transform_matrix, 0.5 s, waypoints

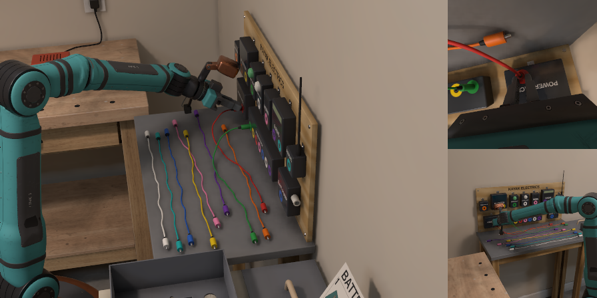R 645 524 74, 84 18 -52, -21 98 0, 13. Camera 698 -1391 1088, -4 85 -52, 100 3 -3
matrix: -0.504 -0.214 0.837 0.645 -0.110 0.977 0.183 0.524 -0.857 0.000 -0.516 0.074; gripper: 0.013

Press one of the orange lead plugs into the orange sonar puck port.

matrix: -0.507 -0.207 0.837 0.638 -0.106 0.978 0.178 0.523 -0.855 0.002 -0.518 0.079; gripper: 0.028
